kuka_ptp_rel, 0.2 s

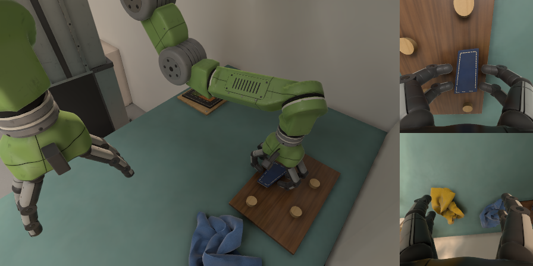R joints -15 -50 93 75 106 164 31, 370 -117 225, 0 0 -100, 0 100 0, 126, tips 18 -74 147, 18 74 147, -18 74 147, -18 -74 147. L joints 12 10 11 77 138 122 129, 505 290 20, 0 0 -100, -100 -5 0, 47, tips 19 32 131, 18 -31 130, -18 -32 130, -18 32 131. Torso joints 805. Base. Camera 639 -101 546, -53 47 -71, 66 75 0

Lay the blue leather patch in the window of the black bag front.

L: PTP_REL {A1 0.02, A2 -0.39, A3 0.82, A4 0.63, A5 -0.98, A6 1.64, A7 -1.00}
L: GRIP(47.6)
